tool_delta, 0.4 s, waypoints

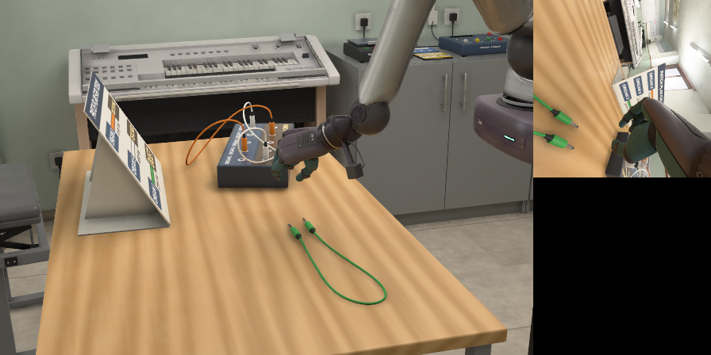R 34 502 1412, -16 76 63, -99 -11 -12, 14, tips 15 26 124, 15 67 125, 6 43 74, -10 40 66, -21 39 60. Base. Camera 615, -1 34 94, 100 3 0

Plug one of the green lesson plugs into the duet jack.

R571492505497487478501t501500500i500500500m500500499r500500500l499500500 B500500500
